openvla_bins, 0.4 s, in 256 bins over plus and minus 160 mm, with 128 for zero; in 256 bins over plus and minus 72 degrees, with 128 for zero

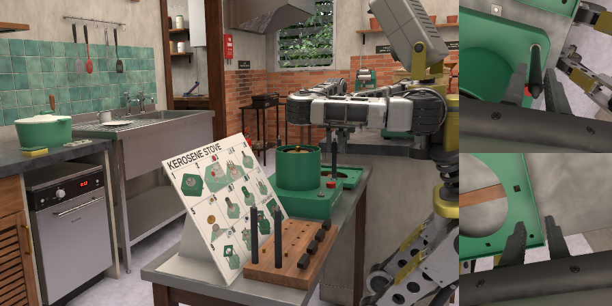R 480 -12 1666, 4 98 20, 45 -20 87, 26. L 362 -16 1363, 4 98 20, 91 5 -41, 24. Base. Camera 1207, -4 -98 -20

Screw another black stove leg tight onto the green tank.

128 128 128 128 128 128 61 125 91 118 128 126 128 56 128 128 128
